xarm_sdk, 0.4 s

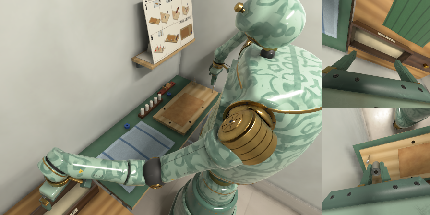R 186 -577 125, -1 0 -100, 22 97 0, 21. L 530 418 180, 26 -1 -97, 0 100 -1, 110. Base. Camera 125 608 882, 24 -70 -67, -92 -38 6
right.set_servo_cartesian([186.0, -576.5, 125.2, -179.9, -0.4, 167.1])
right.set_gripper_position(164)
left.set_servo_cartesian([529.6, 418.4, 179.6, -179.6, 14.9, -180.0])
left.set_gripper_position(850)
base.move(0.0, 0.0, 0.0)

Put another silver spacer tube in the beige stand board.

right.set_servo_cartesian([177.6, -605.9, 112.5, -179.7, 0.3, 167.6])
right.set_gripper_position(7)
left.set_servo_cartesian([529.8, 418.4, 179.6, -179.6, 14.8, -180.0])
base.move(-0.1, -0.2, 0.0)
